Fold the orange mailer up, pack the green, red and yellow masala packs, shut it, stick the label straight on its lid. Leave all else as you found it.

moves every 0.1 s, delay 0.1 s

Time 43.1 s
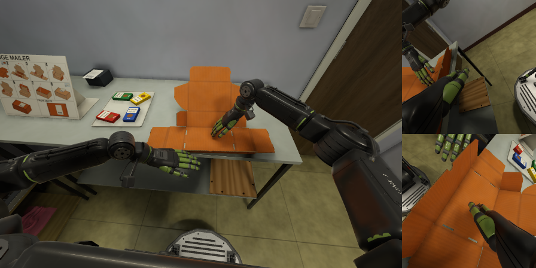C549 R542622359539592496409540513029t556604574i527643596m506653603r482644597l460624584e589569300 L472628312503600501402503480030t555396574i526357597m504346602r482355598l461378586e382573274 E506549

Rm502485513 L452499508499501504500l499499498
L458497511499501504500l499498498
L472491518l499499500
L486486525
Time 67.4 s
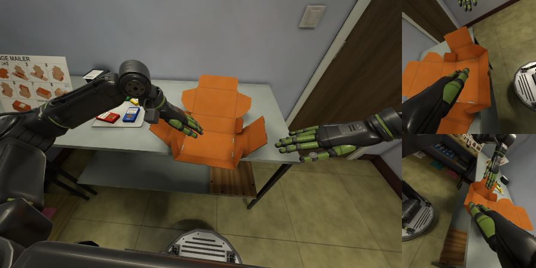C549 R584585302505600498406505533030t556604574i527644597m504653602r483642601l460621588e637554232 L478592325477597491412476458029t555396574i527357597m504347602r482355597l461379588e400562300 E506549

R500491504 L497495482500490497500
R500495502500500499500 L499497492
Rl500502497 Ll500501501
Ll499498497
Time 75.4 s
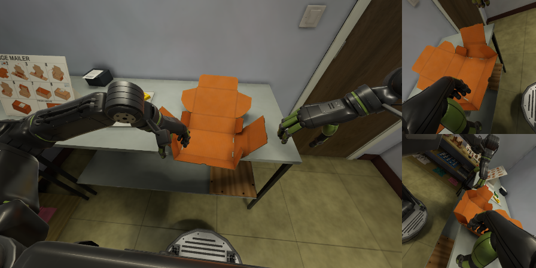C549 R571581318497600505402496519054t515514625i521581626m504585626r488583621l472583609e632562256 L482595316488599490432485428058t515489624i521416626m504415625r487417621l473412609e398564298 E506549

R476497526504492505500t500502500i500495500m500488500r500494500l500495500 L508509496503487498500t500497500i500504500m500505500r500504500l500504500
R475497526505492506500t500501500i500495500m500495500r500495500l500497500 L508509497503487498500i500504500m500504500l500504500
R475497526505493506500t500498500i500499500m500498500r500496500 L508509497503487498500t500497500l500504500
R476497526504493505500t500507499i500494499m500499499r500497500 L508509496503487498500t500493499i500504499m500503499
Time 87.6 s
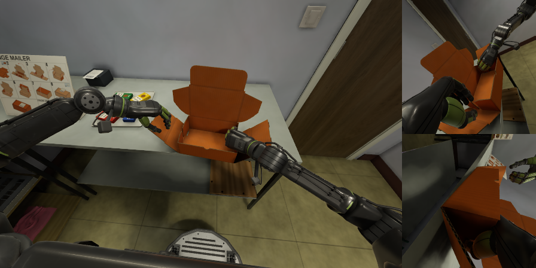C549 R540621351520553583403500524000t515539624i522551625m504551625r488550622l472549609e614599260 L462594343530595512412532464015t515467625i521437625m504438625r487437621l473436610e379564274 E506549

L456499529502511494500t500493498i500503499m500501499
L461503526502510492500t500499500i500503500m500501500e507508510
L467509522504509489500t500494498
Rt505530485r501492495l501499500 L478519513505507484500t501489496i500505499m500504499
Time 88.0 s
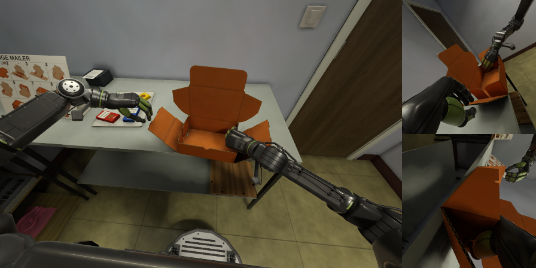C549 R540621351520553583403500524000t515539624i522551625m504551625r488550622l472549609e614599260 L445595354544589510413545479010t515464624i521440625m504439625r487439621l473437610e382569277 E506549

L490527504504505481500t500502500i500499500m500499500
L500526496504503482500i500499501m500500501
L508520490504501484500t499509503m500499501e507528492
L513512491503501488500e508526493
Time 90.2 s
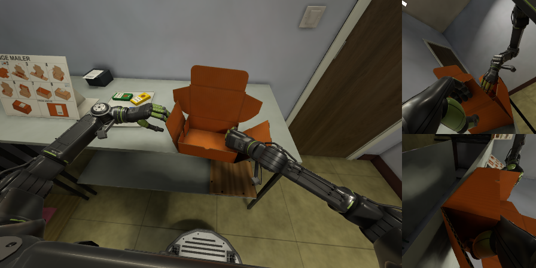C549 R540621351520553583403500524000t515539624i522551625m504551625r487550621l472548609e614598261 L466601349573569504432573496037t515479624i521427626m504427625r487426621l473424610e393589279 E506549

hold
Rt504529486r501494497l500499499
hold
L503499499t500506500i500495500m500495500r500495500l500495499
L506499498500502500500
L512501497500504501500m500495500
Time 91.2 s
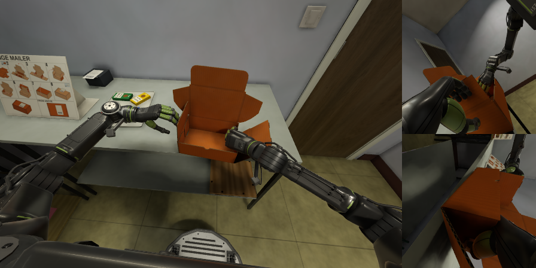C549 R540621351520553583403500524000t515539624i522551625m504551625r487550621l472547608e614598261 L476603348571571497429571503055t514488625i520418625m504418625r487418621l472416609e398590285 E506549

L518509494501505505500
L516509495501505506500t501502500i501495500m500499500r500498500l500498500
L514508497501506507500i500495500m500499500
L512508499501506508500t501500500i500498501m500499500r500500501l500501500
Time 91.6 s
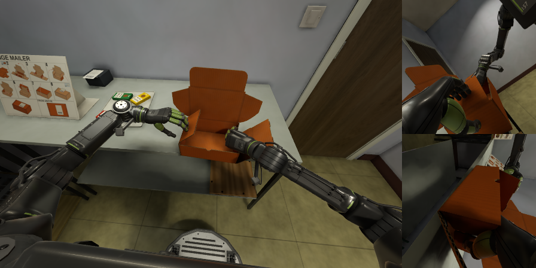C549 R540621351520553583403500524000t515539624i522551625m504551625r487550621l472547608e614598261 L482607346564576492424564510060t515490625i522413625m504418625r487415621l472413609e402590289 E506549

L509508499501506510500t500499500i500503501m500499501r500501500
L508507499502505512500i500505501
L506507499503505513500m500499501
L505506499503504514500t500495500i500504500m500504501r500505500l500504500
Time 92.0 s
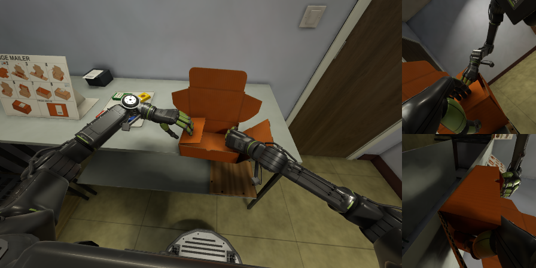C549 R540621351520553583403500524000t515539624i522551625m504551625r487551621l472547608e614598261 L484610346550586489416551518058t515489625i521416626m504417625r487417621l472415609e405587294 E506549

L504506499503502515500i500504500m500504500
L503506499504500515500i500504500m500500499r500504500e500486508
L502506499504500515500i500501500m500500499r500503500l500503500
L501506499504500514500t500495500i499501500m500501500
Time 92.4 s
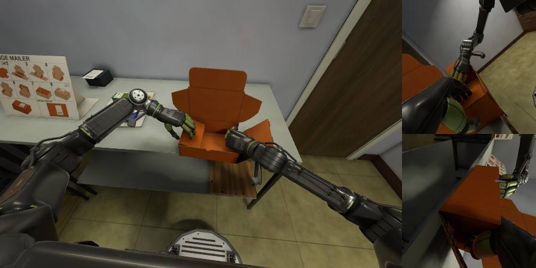C549 R540621351520553583403500524000t515539624i522551625m504551625r487551621l472547608e614598261 L485614346529595493407530522051t515485625i521419626m504419625r487421621l472419609e406582298 E506549

L502508499503500512500t500494499i499504499m500504500r500503500l500503500
L502510499503500512500r500503500l500503500
L501510499503500512500
L500510499503500511500i500501500
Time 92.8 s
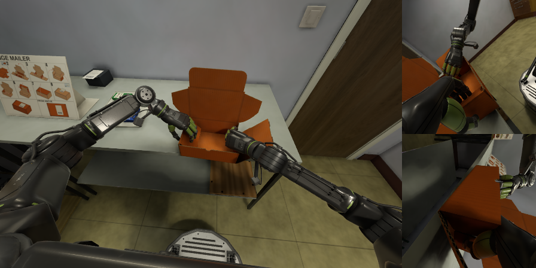C549 R540621351520553583403500524000t515539624i522551625m504551625r487551621l472547608e614598261 L485617346511599497403512522042t516479624i521422625m504422625r487425622l472423609e408579300 E506549

L500511499502500510500t500497500i500504500m500504500r500504500l500503500
L500510499502500509500t500497500
L500509499502500508500t500497500l500503500
L499506499t500497500i500504500m500503500r500503500l500503500
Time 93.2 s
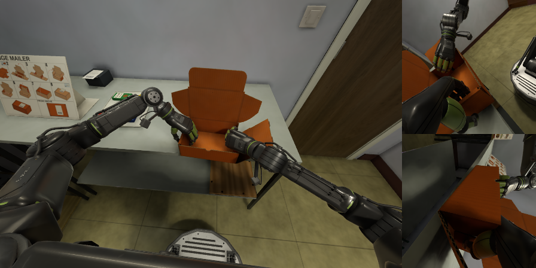C549 R540621351520553583403500524000t515539624i522551625m504551625r487551621l472547608e614598261 L484622346498600500403498523036t516477624i520425625m504425625r487428621l472426609e410578302 E506549

L498503500500500499500t500497500l500503500
L497501500499500495500t500497500i500504500m500503500r500503500
L497500500498500493500t500496499i500504500m500503500r500503500l500502500
L496500500498500492500t500495499i500505500m500504500r500501500l500502500
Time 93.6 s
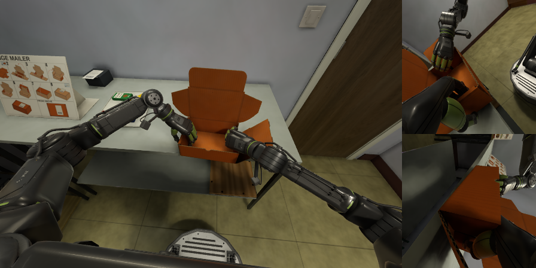C549 R540621351520553583403500524000t515539624i522551625m504551625r487551621l472547608e614598261 L484623346503600499403503523031t516473624i520427625m504428625r487430622l472429609e409579301 E506549

L495499500498500492500t500494499i500506499m500504500r500502500l500503500
L495499501498500493500t500494499i500507499m500505499
L495499501499500493500t500494499i500508499m500505499l500503500
L495499500499500493500t500494499i500508499m500506499r500503499
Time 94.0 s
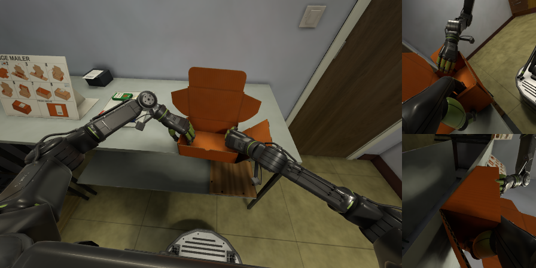C549 R540621351520553583403500524000t515539624i522551625m504551625r487551621l472547608e614598261 L483623346513599497404513523024t516468623i520429625m504429625r487431622l472431609e408581299 E506549

L495498500498499493500t500493498i500509498l500502500
Rt504529486i498484492m501490495r502493497l502500500 L495497501498500493500t501492498i500510498m500507499l501502500
L496497501498500493500t501491497i500511497m501508498l501502500
L497497500499500493500t501490497i500512497r501503499l501501500
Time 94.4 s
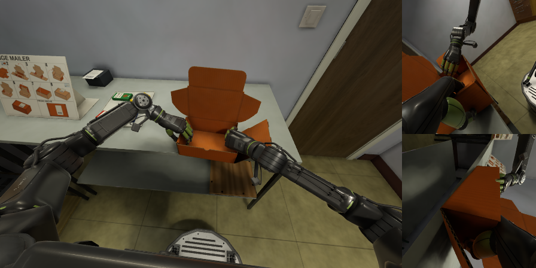C549 R539621351520553583403500524000t515539624i521551625m503551625r487551621l472548608e614598261 L482622346523597494406524522021t516466622i520430625m504431626r487431622l472433609e406583297 E506549

Ri499485493m502489494l501499500 L497497499499500495500t501489496i500512497m501508497l500501500
L497497500499499497500t501488496i500512497m500508497
Rm501490495 Lt501487496i500513497m500509497
Rm498493497r501494497
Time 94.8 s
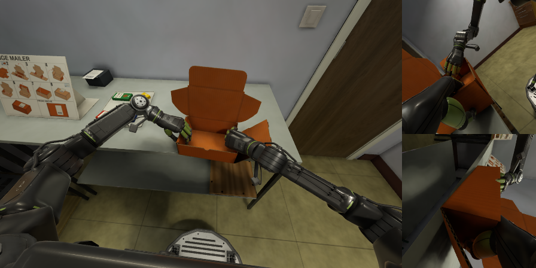C549 R540621351520552583403500524000t515539624i521551625m508551625r488551621l472547609e614598261 L482622346529595493407530522018t516465622i521431625m504432626r488432621l472433609e406585296 E506549

L499498500500500499500t501485495i500513496l500502500
Rm498491496 Lt502484495i499514496m500509497r500503500
hold
Rm500490495 Lt502482494i499515496m500509497l500503500
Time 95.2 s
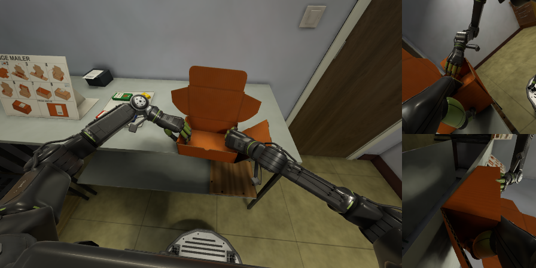C549 R540621351520553583403500524000t515539624i521551625m504551625r488551621l472547609e614598261 L481622347529595493407530522015t516464622i521433625m504434625r488434621l472434609e406585296 E506549

Rm501489494 Lt502481493i500515496m500509497r500503499
Lt502480492i500515496m501509497r500504499l500503500
Lt503478491i500516495m501509497l500503499
Rm503488493 Lt503477490i499516495m501509497l500504499
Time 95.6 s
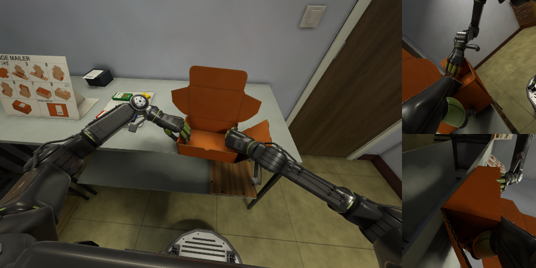C549 R540621351520553582403500524000t515539624i521551625m502551625r488551621l472547609e614598261 L481622347530595493407530522012t516463622i521436625m504436625r488436621l472435609e406585296 E506549

Lt503476489m500509496
Lt503475488i499516494m500509496r500502500
hold
hold
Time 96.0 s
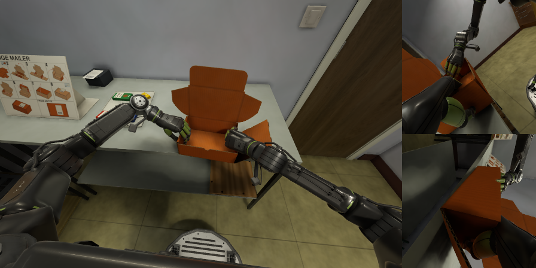C549 R540621351520553582403500524000t515539624i521551625m502551625r488551621l472547609e614598261 L481622347529595493407530522008t516462622i521438624m504439624r488438621l472437609e406585296 E506549

hold
Lt503475488i499514495m500507497r500503499l501502500
hold
hold
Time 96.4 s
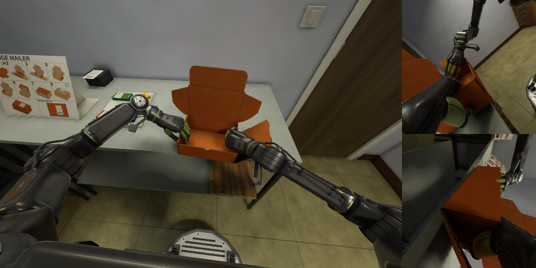C549 R540621351520553582403500524000t515539624i521551625m502551625r488551621l472547609e614598261 L481622347529595493407530522006t516461622i520440624m504440624r488439620l472437609e406585296 E506549

hold
Rm503487493
Lt504475488i500512496m500505498r500501500l500502500
Rm502488493r501495497
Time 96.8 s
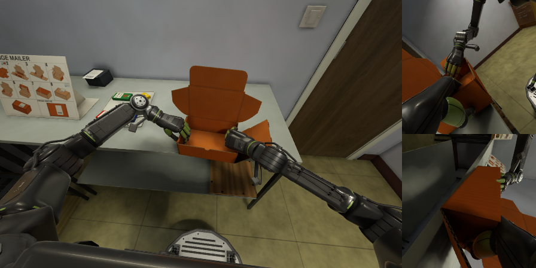C549 R540621351520553583403500524000t515539624i521551625m506551625r488551621l472547609e614598261 L481622346529595493407530522006t516461622i520440624m504440624r488440620l472438609e406585296 E506549

Rm498492496
Rm497494497
hold
Rm500490494r501495498 Lr500502500l501503500
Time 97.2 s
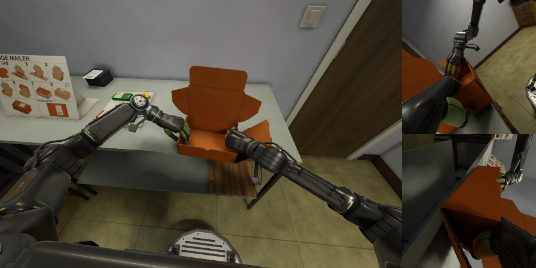C549 R540621351520553583403500524000t515539624i521551625m505551625r488551621l472547609e614598260 L481622346529595493407530522006t516462622i521440624m504441624r487440621l472438609e406585296 E506549

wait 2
L501499499498500502500t503478491i499510497m501504499
L501499500495500505500t502483494i500507498m501502500
L502500501491501509500t502488496i500505499m500501500e513489515
L503502501488502514500t502490496i500504498r500501500l500502499
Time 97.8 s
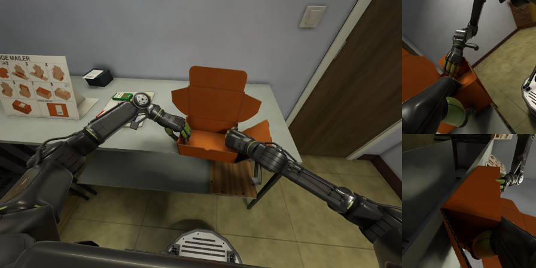C549 R540621351520553583403500524000t515539624i521551625m505551625r488551621l472547609e614598261 L481622347523597488406525522007t516462623i521440625m504440625r487440621l473439609e408584298 E506549

L504502502487502516500t502492497i500503499m500501500l499502500
L504502502488502515500t502494498m500500499l499501500
L503503501490502512500t501494498i500502500
L502504500491502508500t501492498i500504499m500502500l500501500
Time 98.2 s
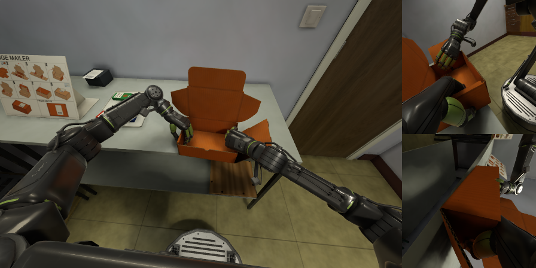C549 R540621351520553583403500524000t515539624i521551625m505551625r488552621l472547609e614598260 L482623347501595470403508522008t516462623i521439625m504440625r487441621l472441609e418578306 E506549

L501503500494501504500t501493498
L501503499497500502500
Lt500494498i499503499m500501500
Rt505529486m500489494l502499499
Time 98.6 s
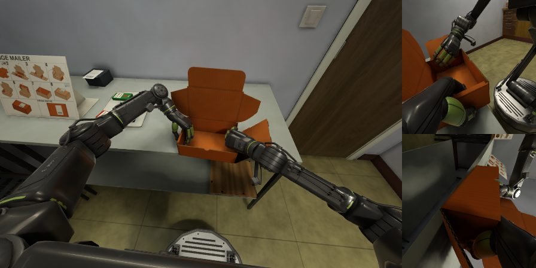C549 R540621351520553583403500524000t515539624i521551625m505551625r488552621l472547609e614598261 L482623347496593463403505523008t517462623i521440625m504440625r487441621l472442609e425577310 E506549

hold
hold
Rm503487493r500495498 Lt501486495i500506499m500503499l500501500
Lt502475489i500512496m500506498r501503499
L500503499499500500500t503472486i500514495m500507497
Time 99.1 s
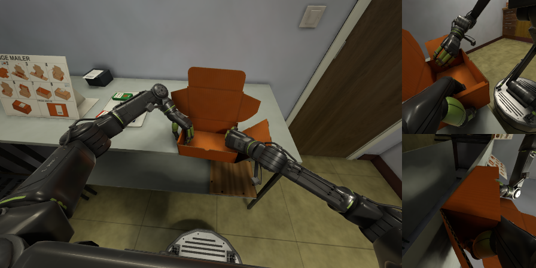C549 R540621351520553582403500524000t515539624i521551625m501551625r488551621l472547608e614598261 L482623347496593463403505523007t517462623i521440625m504440625r487441621l472442609e425577310 E506549

Rm504486492 L500504499t503472486i499514495m501507497l501502500
L501506498i499514495m501507497
L501507498498500500500t502473487i499514495r500502499
Rm502488493 L501508498
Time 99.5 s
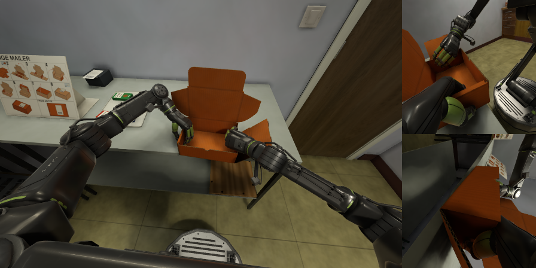C549 R540621351520553582403500524000t515539624i521551625m503551625r488551621l472547608e614598261 L482624347496593463403505523003t517460622i521441625m504442625r488442621l473443609e425577310 E506549

L501510498
Rm501489494 L501511498
Rm497493496l501500500 L500511498497499501500t502474487i499516494m500508497l500501500
hold
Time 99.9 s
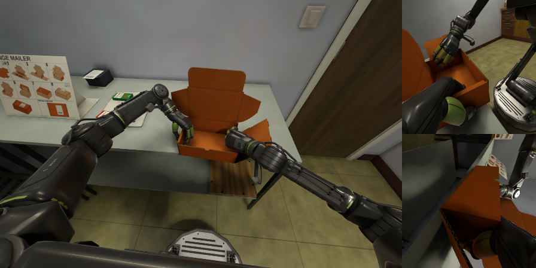C549 R540621351521552583403500524000t516539624i521551625m508551625r488551621l473547608e614598261 L482624348496593463403505524003t518460622i521441625m504442625r488443620l473444609e426577311 E506549

hold
Rm500489494r501494497 L500511498
Rm501488493
R500500500500500500500
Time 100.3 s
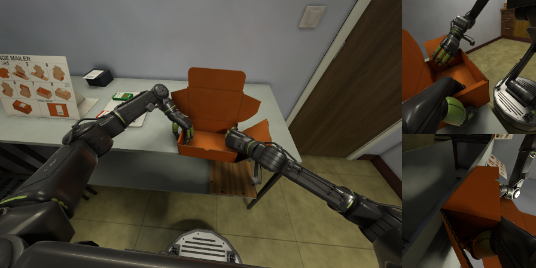C549 R540621351520553582403500524000t515539624i521551625m503551625r488551621l472547608e614598261 L482624348495593463403505524003t518460622i521441625m504442625r488443620l473444609e426577311 E506549

Rm503487492r501495498
R501500501
Rm504486492
Rt504525489i499488494m504487492r500496498l501500500 Lt501475488i499514494r500501500
Rt502511496i499495498m502495497r500498499 L500510498t500481492i499511496m500505498
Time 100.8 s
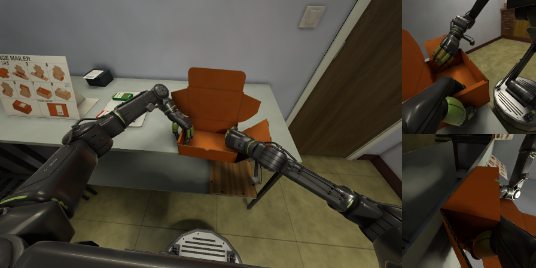C549 R540621351520553582403500524000t515539624i521551625m502551625r488551621l472547608e614598262 L482624348495593463403505524003t518460622i521442625m504442625r488443620l473444609e426577311 E506549

Rt500499500i500501500m499501500r500501500l500501500 L500509498t499486494i499509497m500504498r500500501
Rt500497500i500503500m499503500r500503500l500502500 L500506498499499501500t499488496i499507498l500499500
Rt500496500i500505500m498505500r500504500l500504500 L500503498500499500500t499490497i499506498m500503499
R500500500t500489500i500513500m499511500r500510500l500520501 L500502499502500499500t499492497i500505498m500502499
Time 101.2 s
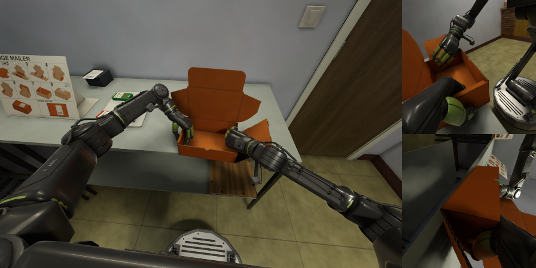C549 R540621351521553582403500524002t515536624i521553625m501553625r488553621l472548608e614598261 L482624348495593464403504524004t518461623i521441625m504442625r488442621l473444609e425577310 E506549

Rt500488500m500511500r500508500l500520501 L500500498505500499500t499492497
R500498498t500489500m502508500r500504500l501515501 L500500497509500499500t499493498l500501500
R500495496t500492500m502504501r500505500l501506500 L500500497511500498500t499494498i499505499
R500487494t500497500i500502500m502503500r500506500l501502500 L500500497511500497500i499504499
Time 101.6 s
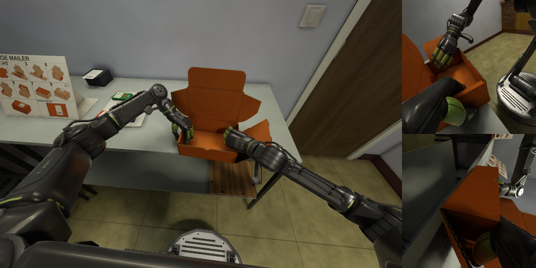C549 R540620350520553582403500524027t515523624i521565625m502564625r487561621l472568609e614598260 L482624347496597475403503525005t517461623i521441625m504442625r488442621l473444609e419578307 E506549

R499478491t500501500 L499500497511500497500
R498471489t500505500m501502500 L499500497511500498500
R498467488l500501500 L499501497510499498500
R500465487499500502500 L500501498507500499500t500494498
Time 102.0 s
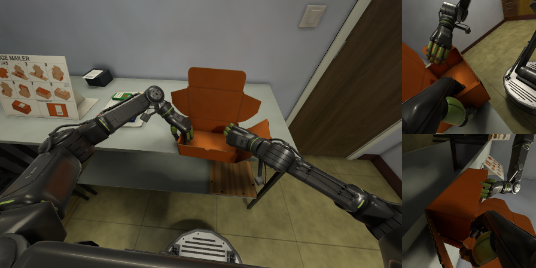C549 R539609346520553582403500524026t515525624i521567625m504567625r487567621l472569609e616594262 L482624347499599490403502525005t517461623i521441625m504442625r488442621l473444609e413578303 E506549

R503465486496501504500t500503500i500498500m500497500r500497500l500496500 L500500499504500499500
R509472488491501509500t500504500i500497500m500496500r500496500
R517479490486502514500i500497500m500496500
R522484491481502518500t500499500i500501500m501500500
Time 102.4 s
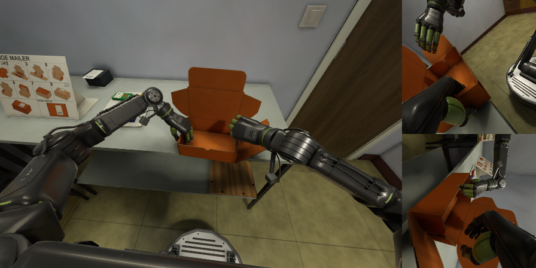C549 R543597341514566574404490527019t515529624i521564625m504563625r487564621l472565609e622585261 L482624347500600493403502525005t517462623i521441625m504442625r488442621l473444609e412579303 E506549

R525487492479502520500t500504500i500499500m500499500
R527488493478503521500t500499500i500501500
R527489493478503522500t500505499i500498500m500498500
R527490493478503522500t500501500m500499500
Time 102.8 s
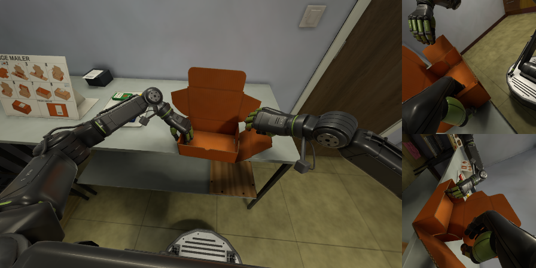C549 R554593337492587549412471537018t515530624i521564625m504562625r487563621l472565609e630574253 L482624347500600493403502525005t517462623i521441625m504442625r488442621l473444609e412579303 E506549

R527491492479502521500t500502500i500499500
R530494492482502518500t501506499i500498499m500499499
R534500492486501514500t500499500i500501500m500499500r500498500l500498500
R535509492494500511500t500503499i500498500m500499500
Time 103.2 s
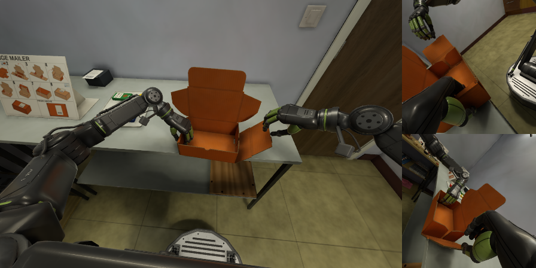C549 R567591333469591526423460549012t516535623i521562624m504561625r487563621l472565609e634570244 L482624347500600493403502525005t517462623i521441625m504442625r488442621l473444609e412579303 E506549

R534517492501499510500t499499501i500498501
R524525493506498512500t500498501i500499501m500501501
R511530494509497516500t500501500i501500500m500499500
R499528494510498516500t500500501i500499500m500499500 L499501499
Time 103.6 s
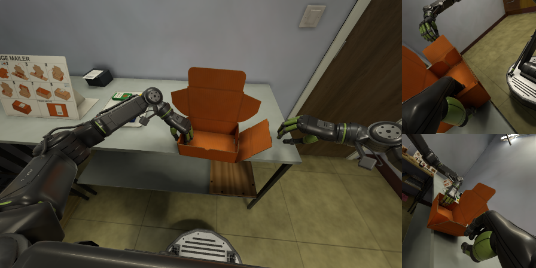C549 R578601331451582531431442544013t515533624i521562626m504561626r487561621l472563609e634573235 L482624347500600493403502525005t517462623i521441625m504442625r488442621l473444609e411579303 E506549

R491522493510499514500e487538489
R486512496508499511500t500499500i500499500e484539494
R483505501505499507500t500497500i500502500m500503500r500503500l500503500e484533501
R481497506502498504500i500503500e488521509
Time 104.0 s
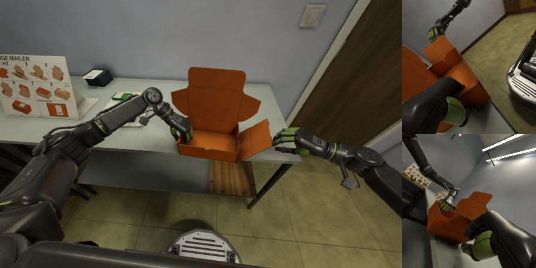C549 R572607330438568539442427535013t515533624i521561625m504561625r487562621l472563609e628589232 L482624347500600493403502525005t517462623i521441625m504442625r488442621l473444609e411579303 E506549

R479491509501497501500t500497500i500503500m500504500l500503500e493510515
R477488507500496500500t500494500i500506500m500506500r500506500l500506500e497503517
R475488503500495500500t500497500i500503500m500503500r500503500l500503500e498501516
R475489501500495499500t500491500i500509500m500509500r500509500l500509500 L499500499
